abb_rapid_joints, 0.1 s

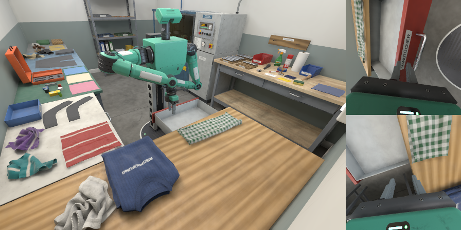R joints 106 52 -119 121 -97 70 -13, 508 -244 958, 12 -2 -99, 98 -13 12, 48. L joints 3 21 -100 131 -52 -110 -9, 189 24 809, 75 0 -66, -66 0 -75, 16. Torso joints 662. Base. Camera 1239 -769 1555, -66 48 -58, 57 82 3
T_ROB_R: MoveAbsJ [106.1,51.6,-119.0,120.9,-96.7,69.6,-13.3], vmax, fine, tool0;
T_ROB_R: g_MoveTo 47.9;
T_ROB_L: MoveAbsJ [3.5,21.0,-100.2,130.8,-52.0,-109.8,-8.9], vmax, fine, tool0;
T_ROB_L: g_MoveTo 15.9;
Set_torso [662.4];
Set_base [0.0,0.0,0.0];

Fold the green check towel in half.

T_ROB_R: MoveAbsJ [105.9,49.4,-117.6,113.4,-88.1,71.8,-18.8], vmax, fine, tool0;
T_ROB_L: MoveAbsJ [1.2,22.7,-91.9,133.6,-50.7,-105.0,-14.8], vmax, fine, tool0;
Set_base [-0.3,0.0,0.0];
